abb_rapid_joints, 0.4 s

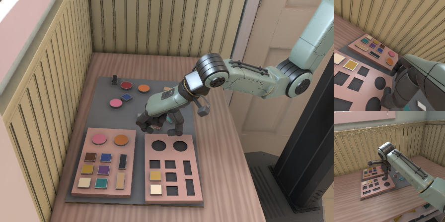R joints -15 10 104 -19 -85 31, 613 96 60, -5 1 -100, 94 -33 -5, 24, tips 22 27 129, 22 87 131, 8 52 89, -13 48 79. Torso joints 631. Camera 782 713 706, -21 -73 -65, -98 20 9
MoveAbsJ [-15.3,10.2,103.6,-18.9,-84.9,31.4], vmax, fine, tool0;
g_MoveTo 23.6;
Set_thumb [21.9,26.8,129.1];
Set_index [22.1,86.7,130.7];
Set_middle [7.9,52.4,89.3];
Set_ring [-13.1,48.5,79.4];
Set_torso [631.4];

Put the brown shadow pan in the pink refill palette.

MoveAbsJ [-8.2,6.8,104.7,-19.8,-80.9,31.9], vmax, fine, tool0;
Set_thumb [21.9,26.9,129.0];
Set_index [21.9,86.5,130.6];
Set_middle [7.9,52.4,89.0];
Set_ring [-13.1,48.5,79.1];
